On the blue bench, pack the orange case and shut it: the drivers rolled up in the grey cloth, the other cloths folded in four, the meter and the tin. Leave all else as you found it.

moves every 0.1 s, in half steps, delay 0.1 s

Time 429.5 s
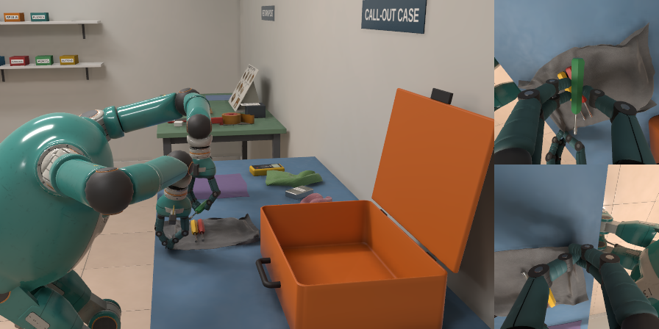C516 R447649588484597519402486487000t500497645i512496644m488504647e430586507 L465637627500600500596500471014t500516645i512485646m488486647e451572700

L491502487500466502500
L491502487500466502500
L491504485500466500500
L491506485500470500500
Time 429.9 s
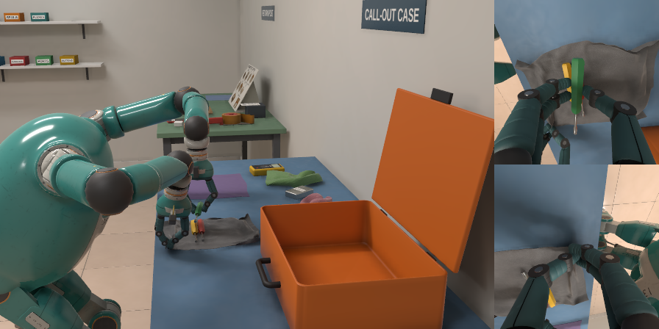C516 R447649588484597519402486487000t500497645i512496644m488504647e430586507 L463638624500600500600500497014t500516645i512485646m488486647e451571697

L494510492500482500500
L498516498
L500520502
L500518500
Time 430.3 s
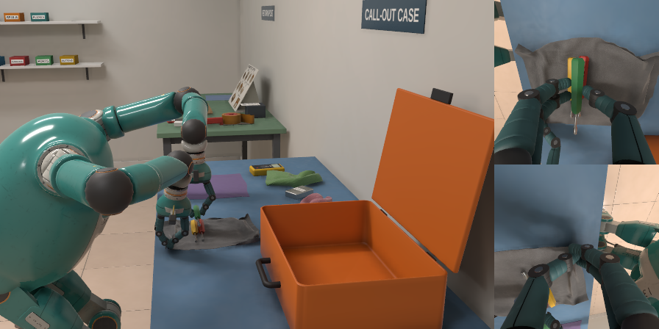C516 R447649588484597519402486487000t500497645i512496644m488504647e430586507 L462640622500600500599500512014t500516645i512485646m488486647e451571695

L498510500
hold
L500500500
hold
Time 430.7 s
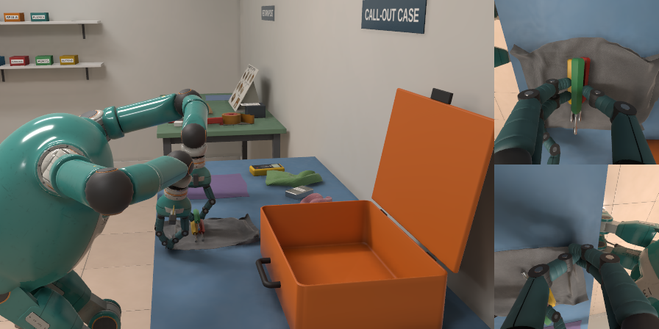C516 R447649588484597519402486487000t500497645i512496644m488504647e430586507 L462643622500600500599500511014t500516645i512485646m488486647e452573695

hold
L500502500
hold
L500504500
L500504500
L500504500
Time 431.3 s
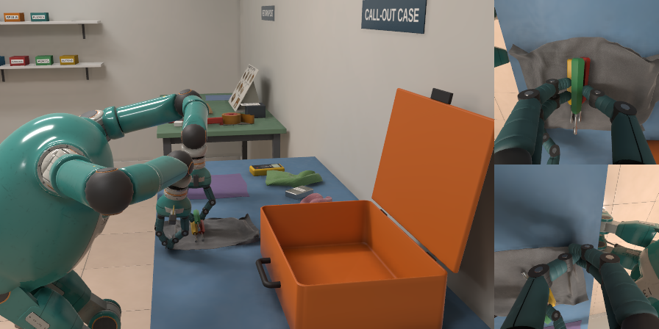C516 R447649588484597519402486487000t500497645i512496644m488504647e430586507 L462643622500600500599500511014t500516645i512485646m488486647e452573695

L502504500
L502504500t500488496i500510496
L500504500
L500504500
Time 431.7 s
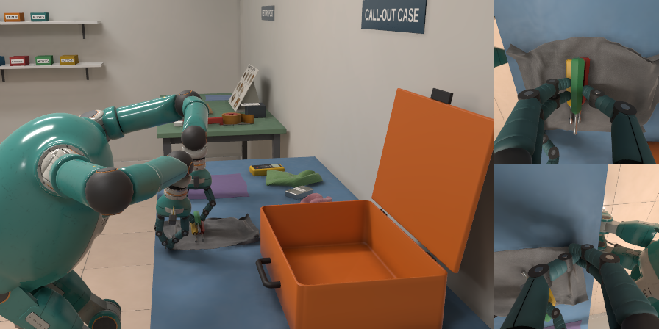C516 R447649588484597519402486487000t500497645i512496644m488504647e430586507 L462644622500600500599500511014t500516645i512485646m488486646e452574695

L500504500
L500504500
L500504500
L500504500
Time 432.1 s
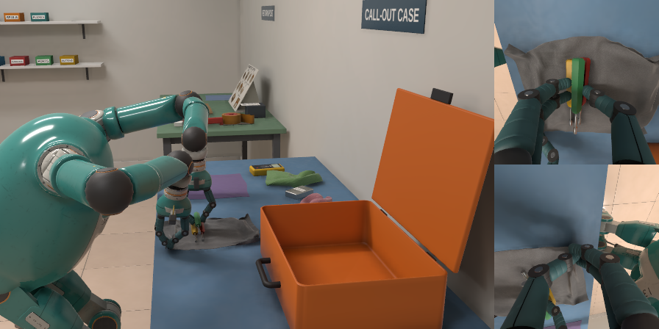C516 R447649588484597519402486487000t500497645i512496644m488504647e430586507 L462645622500600500599500511014t500516645i512485646m488486646e452574695

L500504502
hold
L500500500
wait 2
Lt500491496i500507497m500508497
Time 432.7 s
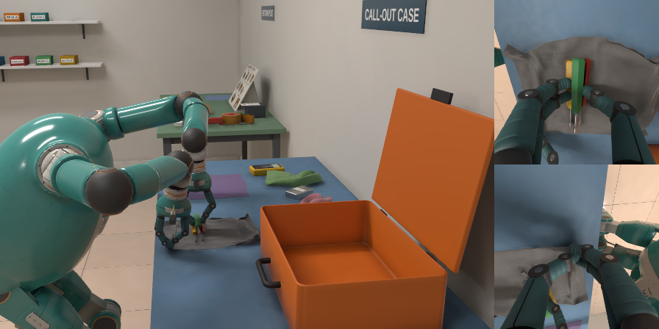C516 R447649588484597519402486487000t500497645i512496644m488504647e430586507 L462646622500600500599500511014t500516645i512485646m488486646e452575695

Lt500497499i500502499m500503499
Lt500501500i500499500m500499500
Lt500502500i500498500m500498500
Lt500503500i500497500m500497500
Lt500504500i500496500m500496500
